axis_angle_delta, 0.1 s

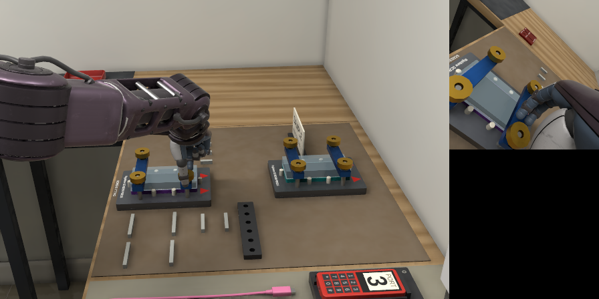R 450 -223 65, 0 0 -100, 42 91 0, 37, tips 11 15 104, 20 64 105, 6 64 105, -8 33 52, -18 33 47. Base. Camera 190 -968 537, 36 80 -48, 91 -42 -2

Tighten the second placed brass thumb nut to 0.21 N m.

position: 0.0 0.0 0.0; rotation: -0.02 0.00 1.00 16.3; gripper: 3.6; thumb: 0.0 0.0 0.0; index: 0.0 0.0 0.0; middle: 0.0 0.0 0.0; ring: 0.0 0.0 0.2; little: 0.0 0.0 0.0
base: 0.0 0.0 0.0
